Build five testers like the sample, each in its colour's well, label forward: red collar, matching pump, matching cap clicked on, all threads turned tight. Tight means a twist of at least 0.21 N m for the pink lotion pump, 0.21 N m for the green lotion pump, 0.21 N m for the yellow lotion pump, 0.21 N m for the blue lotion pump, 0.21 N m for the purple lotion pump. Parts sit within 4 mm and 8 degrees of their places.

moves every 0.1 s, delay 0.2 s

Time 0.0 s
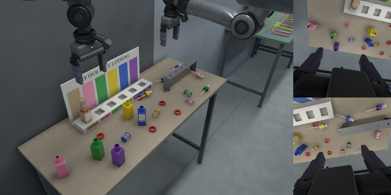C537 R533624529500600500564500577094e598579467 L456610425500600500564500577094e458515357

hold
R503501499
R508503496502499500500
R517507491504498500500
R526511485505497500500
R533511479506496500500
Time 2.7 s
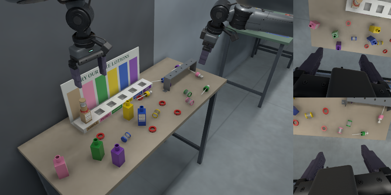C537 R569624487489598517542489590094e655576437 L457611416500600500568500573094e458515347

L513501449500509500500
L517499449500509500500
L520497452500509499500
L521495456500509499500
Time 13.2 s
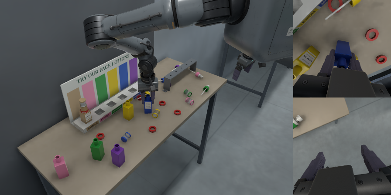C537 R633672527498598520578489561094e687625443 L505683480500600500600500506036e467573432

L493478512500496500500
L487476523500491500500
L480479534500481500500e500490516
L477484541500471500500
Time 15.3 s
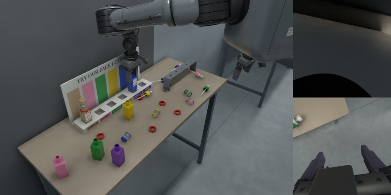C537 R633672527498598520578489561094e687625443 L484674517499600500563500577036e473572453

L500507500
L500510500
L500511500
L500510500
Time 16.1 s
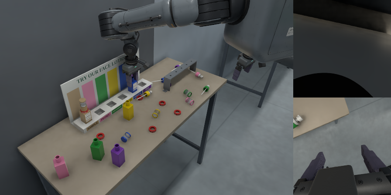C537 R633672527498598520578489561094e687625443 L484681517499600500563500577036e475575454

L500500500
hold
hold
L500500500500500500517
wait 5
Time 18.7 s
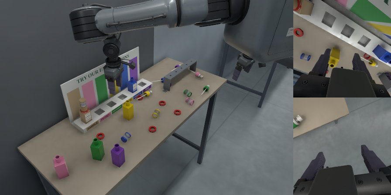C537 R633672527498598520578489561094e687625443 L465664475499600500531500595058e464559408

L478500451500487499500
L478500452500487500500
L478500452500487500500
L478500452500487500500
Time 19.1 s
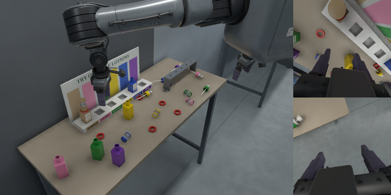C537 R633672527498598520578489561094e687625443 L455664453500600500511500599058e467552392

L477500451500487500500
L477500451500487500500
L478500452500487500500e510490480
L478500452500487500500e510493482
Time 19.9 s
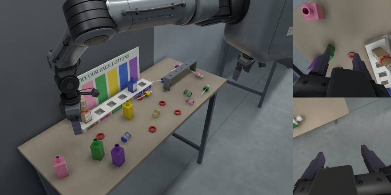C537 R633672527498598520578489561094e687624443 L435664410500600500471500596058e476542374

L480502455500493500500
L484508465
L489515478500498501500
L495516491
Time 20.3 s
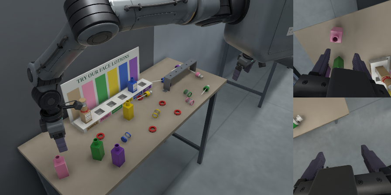C537 R633672527498598520578489561094e687624443 L425664390500600500459500591058e476542373

L499512497
L500506500499500500500
L500502500
hold
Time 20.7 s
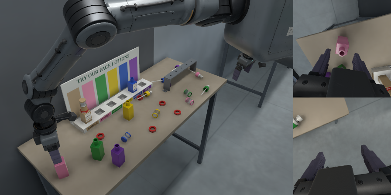C537 R633672527498598520578489561094e687624443 L424670386500600500458500591058e474545376

hold
L500505501
L500511501500499500500
L501517500500498500500
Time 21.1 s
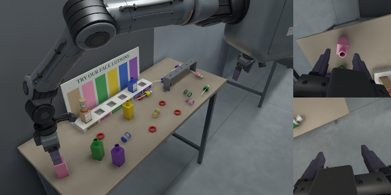C537 R633672527498598520578489561094e687624443 L423671386500600500458500591058e474545377

L501521500500498500500
L500521500
L500517500500500500470
L500512500
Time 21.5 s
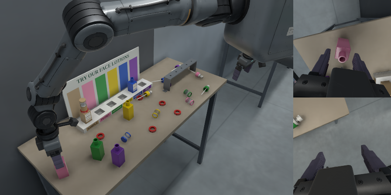C537 R633672527498598520578489561094e687624443 L424679386500600500455500590058e471550382

L500507500
L500503500
hold
hold
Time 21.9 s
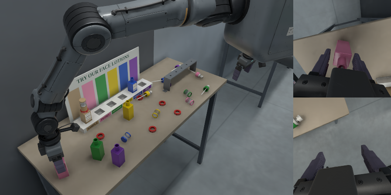C537 R633672527498598520578489561094e687624443 L424683386500600500456500590045e470552385

L500500500500500500490
L500500500500500500490
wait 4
L500500499
hold
hold
hold
L500493500
L500484500
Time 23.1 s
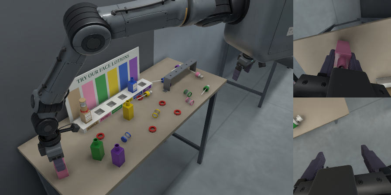C537 R633672527498598520578489561094e687624443 L424683386500600500456500590036e470552385

L499471500
L499459500e515481471
L500451500e518478471
L501449503
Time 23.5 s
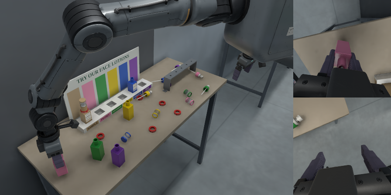C537 R633672527498598520578489561094e687625443 L424674386500600500456500590036e474546376

L502450509
L504453516
L507458525500500500500
L509465535500501500500
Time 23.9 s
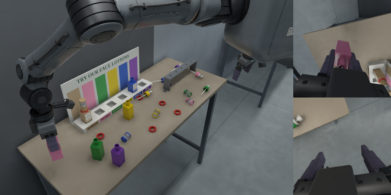C537 R633672527498598520578489561094e687624443 L424652389500600500456500590036e481536367

L511476543500505500500
L512486548500510500500
L512494550500516500500
L513498550500520499500
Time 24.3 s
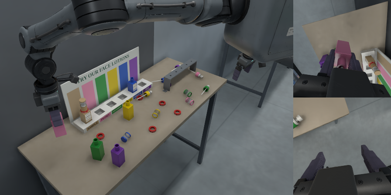C537 R633672527498598520578489561094e687624443 L428638405499600499461500592036e481534368

L513500550500521499500
L513501550500521500500
L513501550500520500500
L513501550500521500500
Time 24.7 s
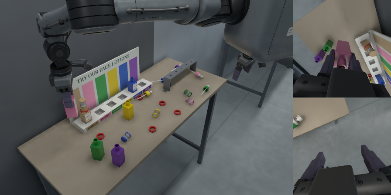C537 R633672527498598520578489561094e687624443 L434637427500600499489501599036e475539376

L512503549500521500500
L512507549500521500500
L512513547500521500500
L511521544500521500500
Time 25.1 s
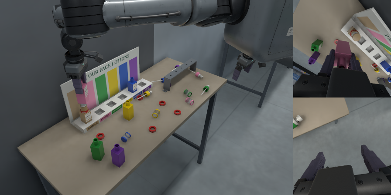C537 R633672527498598520578489561094e687624443 L440639449499600499521501598036e468547389

L509532535500520500500
L507540526501519500500
L505546517501516500500
L503547512500512500500e499518521
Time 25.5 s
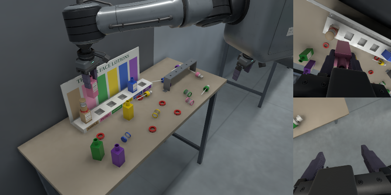C537 R633672527498598520578489561094e687624443 L444650466499600499551501586036e465557403

L502541507
L500532503500502501500
L500523500
L500514499
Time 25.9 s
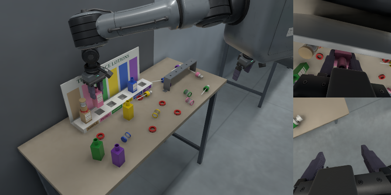C537 R633672527498598520578489561094e687625443 L446669471500600500563501578036e465565411

hold
L499501500
hold
hold
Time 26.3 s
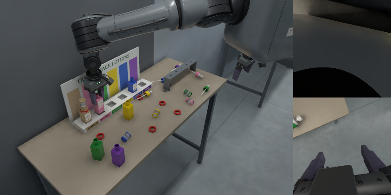C537 R633672527498598520578489561094e687625443 L446674471499600499563501578036e465566412

L500500500
L500502501
L500505501
L500507500
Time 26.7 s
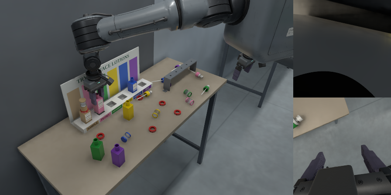C537 R633672527498598520578489561094e687625443 L446675471499600500563501578036e465567412

L500509500
L500511500
L500511500
L500508499
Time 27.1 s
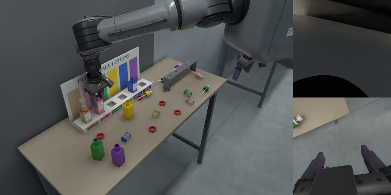C537 R633672527498598520578489561094e687625443 L446679471499600500563501578036e465569413

L500505500
hold
hold
L500500500
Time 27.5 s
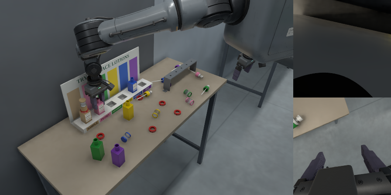C537 R633672527498598520578489561094e687625443 L446682471499600499563501578036e466570414

hold
hold
L500500500500500500517
hold
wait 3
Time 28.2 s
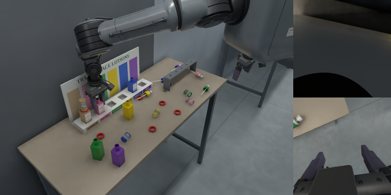C537 R633672527498598520578489561094e687625443 L446682471499600499563501578053e466570414

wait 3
L500492500
L500483500500501500505
L499470499500509500500
L500460497500519500500
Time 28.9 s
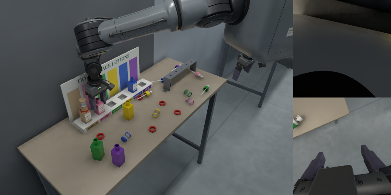C537 R633672527498598520578489561094e687625443 L446679471499600500563501577053e465568413

L501460495500531500500
L501466492499542500500
L502474486499547499500
L503482480499548499500
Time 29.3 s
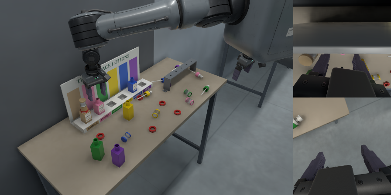C537 R633672527498598520578489561094e687625443 L446663470498600500587501550058e464560406

L504489475499548500500
L504493473500548500500
L504495472500548499500
L504497472499548499500
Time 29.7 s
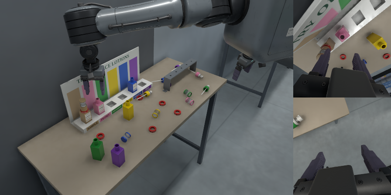C537 R633672527498598520578489561094e687625443 L447656460499600500598501479058e466554396

L504498472499548500500
L504499472500548500500
L504500471500548500500
L504500472500548500500e509487479
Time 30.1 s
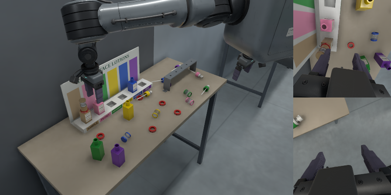C537 R633672527498598520578489561094e687625443 L449655448499600500559500419058e469547387

L504500472500548499500
L504500472500548499500
L504500471499548500500
L504500472500549500500
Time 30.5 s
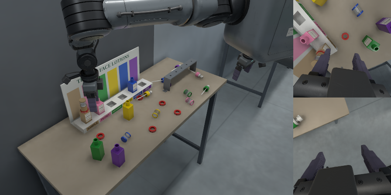C537 R633672527498598520578489561094e687625443 L451655436500600500490500401058e473541379

L503501472500548500500e510486487
L503502472500548500500e510487487
L504503472500548500500
L504506472500548500500
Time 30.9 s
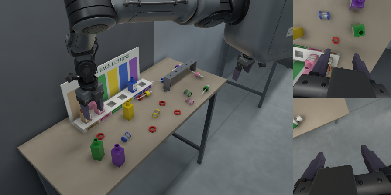C537 R633672527498598520578489561094e687625443 L452655423500600500426500433058e477535373

L504512474500547499500
L503519476500544499500
L502525484500534500500
L502528491500522500500
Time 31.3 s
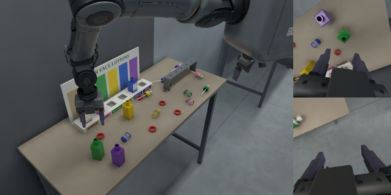C537 R633672527498598520578489561094e687624443 L454659411500600500400500498058e478530373

L501523496500511500500
L500514498500504500500
L499506499
L500502501
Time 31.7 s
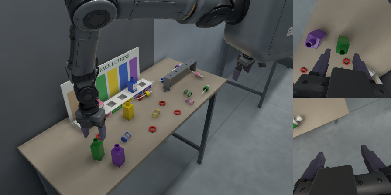C537 R633672527498598520578489561094e687624443 L455670407500600500404501527058e475535376

hold
hold
L500505500
L500510501500499501500
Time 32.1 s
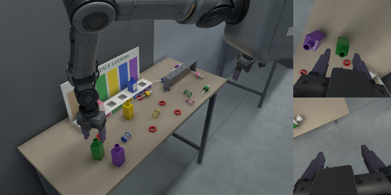C537 R633672527498598520578489561094e687624443 L454671407501600500404501528058e475535377

L501517501500498501500
L500521501500497500500
L501521500
L500517500500500500470
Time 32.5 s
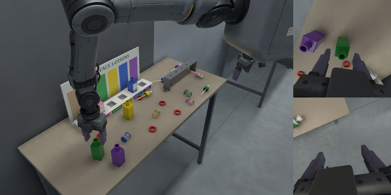C537 R633672527498598520578489561094e687624443 L455676408500600500403500526058e473540379

L500512500500500500500
L500507500
L500504500
hold
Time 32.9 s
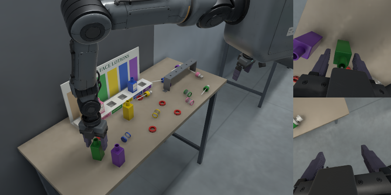C537 R633672527498598520578489561094e687624443 L455683408500600500403500525055e471544382

hold
L500500500500500500490
L500500500500500500490
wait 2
L500493500
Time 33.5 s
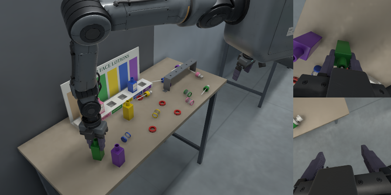C537 R633672527498598520578489561094e687624443 L455683408500600500403500525036e471545382

L500483500500499500500
L499469502500495500500e510480484
L500459506500488500500e514476480
L501461514500474500500e512481484
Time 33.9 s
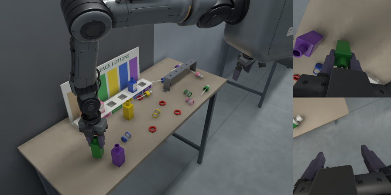C537 R633672527498598520578489561094e687624443 L455676408500600500402500521036e473540378

L501469521500461500500e507491491
L501478526500455500500e502500497
L501486526500453500500e499506500
L501491527500452500500
